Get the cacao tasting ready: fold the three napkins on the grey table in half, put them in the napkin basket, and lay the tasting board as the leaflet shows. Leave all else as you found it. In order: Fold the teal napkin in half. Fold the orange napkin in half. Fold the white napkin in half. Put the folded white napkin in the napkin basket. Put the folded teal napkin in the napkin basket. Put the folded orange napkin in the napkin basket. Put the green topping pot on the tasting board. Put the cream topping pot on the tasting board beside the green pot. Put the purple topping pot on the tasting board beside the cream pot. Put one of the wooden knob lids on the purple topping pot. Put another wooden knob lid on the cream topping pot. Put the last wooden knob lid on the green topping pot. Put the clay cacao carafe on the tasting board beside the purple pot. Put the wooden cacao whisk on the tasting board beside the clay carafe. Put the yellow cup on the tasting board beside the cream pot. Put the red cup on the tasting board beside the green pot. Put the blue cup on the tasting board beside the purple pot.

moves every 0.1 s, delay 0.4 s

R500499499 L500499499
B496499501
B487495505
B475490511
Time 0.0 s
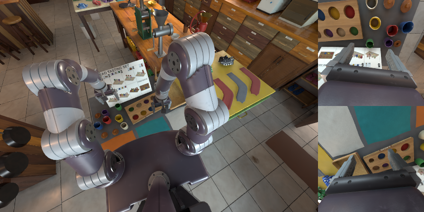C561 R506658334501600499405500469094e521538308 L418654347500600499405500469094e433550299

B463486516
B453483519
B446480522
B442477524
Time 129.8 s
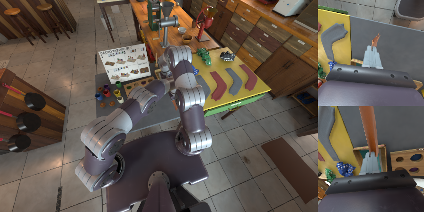C561 R523666399524597507408525470002e521566343 L536666356523597508408525471002e487578300

hold
hold
hold
L499500499
L498500500
L498500500
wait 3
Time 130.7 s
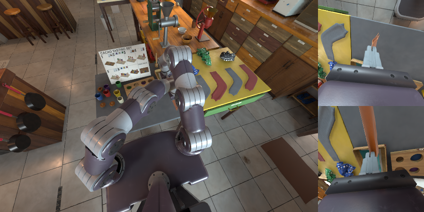C561 R523666399524597507408525470002e521566343 L536666356523597508408525471002e487579300

hold
hold
L498499498
L498499497
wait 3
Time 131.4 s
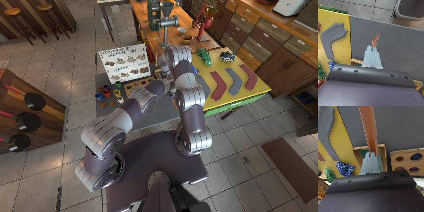C561 R522666400524597507408525471002e521566343 L536666356523597508408525471002e487579300

hold
B504498500
B513494500
B524488500
L500501503499500500500 B535483500
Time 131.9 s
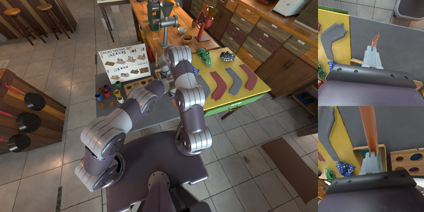C561 R522666399524597507408525471002e521566343 L536666356523597508408525471002e487578300

B544479500
B551476500
B556473501
B559471501
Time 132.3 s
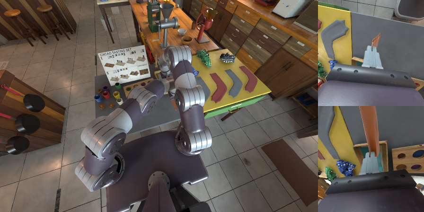C561 R522666400524597508408525471002e521566342 L536666357523597508408525471002e487579300

B560471500
B558472500
B554474500
B549477500
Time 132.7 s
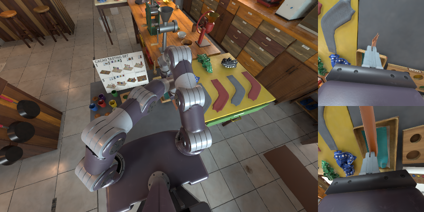C561 R522666400524597507408525471002e522566343 L536666356523597508408525471002e487579301

B541480500
B531485500
B521490500
B510495500
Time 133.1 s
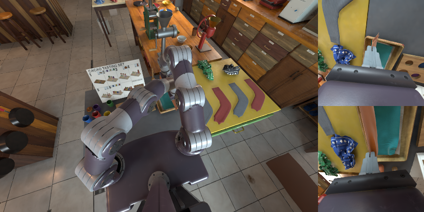C561 R522666399524597507408525471002e521566339 L536666355523597508408525471002e486578297

hold
hold
L499499498
hold
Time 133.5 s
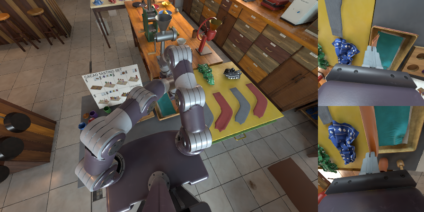C561 R522666398524597507408525471002e521565341 L536666355523597508408525471002e486578298

hold
hold
hold
hold
